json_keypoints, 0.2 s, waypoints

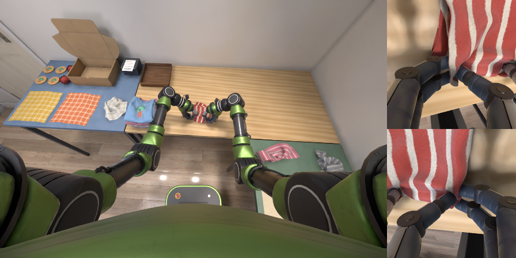R 569 -87 32, 0 28 -96, -17 -95 -28, 0, tips 0 -2 145, 12 16 143, -12 10 148. L 589 13 31, -1 -27 -96, -17 -95 27, 0, tips 0 8 144, 12 -3 145, -12 -2 145. Base. Head 0 63. Camera 98 0 829, 45 0 -89, 0 -100 0
{"right": {"points": [568.2, -120.2, 146.9, 570.4, -77.3, 34.4, 567.0, -96.2, 28.9], "thumb": [0.0, -2.1, 145.1], "index": [11.5, 15.6, 143.0], "middle": [-11.5, 10.2, 148.0]}, "left": {"points": [589.3, 45.7, 146.3, 586.8, 3.4, 33.6, 590.2, 22.3, 28.2], "thumb": [0.0, 8.4, 144.2], "index": [11.5, -2.7, 144.6], "middle": [-11.5, -1.6, 145.3]}, "base": [0.0, 0.0, 0.000], "head": [0.001, 1.099]}

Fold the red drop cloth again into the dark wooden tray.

{"right": {"points": [551.1, -134.8, 146.7, 553.3, -92.0, 34.2, 549.7, -110.9, 28.7], "thumb": [0.0, 26.1, 124.7], "index": [11.5, 6.3, 139.8], "middle": [-11.5, -20.3, 132.9]}, "left": {"points": [573.6, 30.9, 146.0, 571.7, -11.6, 33.3, 575.3, 7.7, 27.8], "thumb": [0.0, -18.9, 127.6], "index": [11.5, 16.3, 133.5], "middle": [-11.5, 18.7, 133.5]}, "base": [-0.3, 0.0, 0.000]}
